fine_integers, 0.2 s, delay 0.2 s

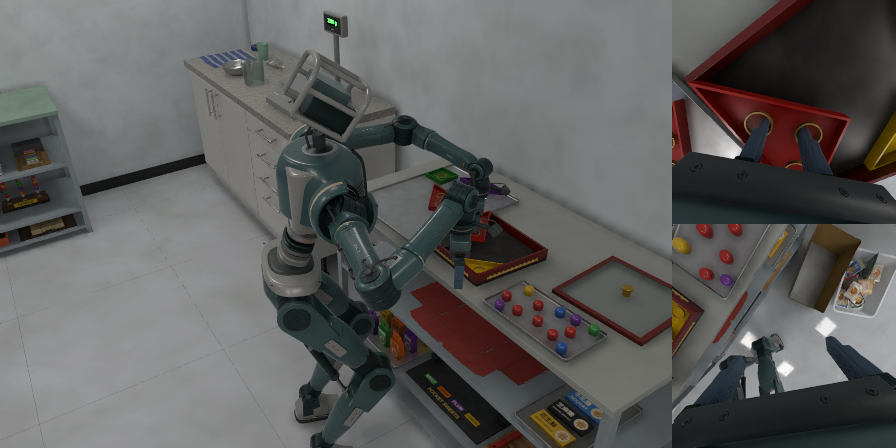R 298 -405 216, 0 -1 -100, -32 -95 1, 110. L 541 26 53, 0 0 -100, -49 -87 0, 40. Base. Camera -210 -1566 1118, 15 84 -52, 98 -20 -5
29797,-40495,21646,30929,-5101,-15,11000,54081,2593,5317,-30355,7985,-1,3985,0,0,0

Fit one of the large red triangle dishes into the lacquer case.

29793,-40497,21649,30929,-5100,-12,11000,54106,2626,4281,-30354,7985,13,3405,13,5,-2
